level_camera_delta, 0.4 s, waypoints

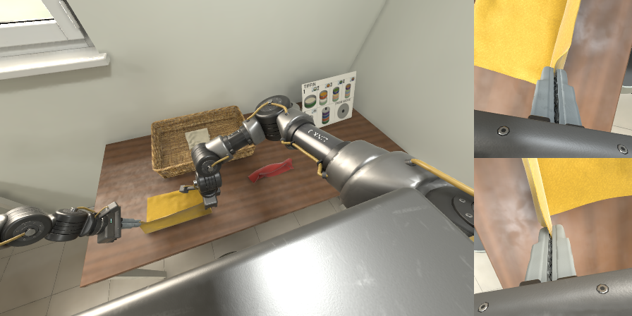R -125 672 264, -16 99 3, -31 -8 95, 2. L -394 670 172, 44 86 23, 36 7 -93, 2. Base. Camera 783, 0 81 59, 100 0 0

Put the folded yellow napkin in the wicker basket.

R472553579502501501498 L472553579502500501498 B500500500
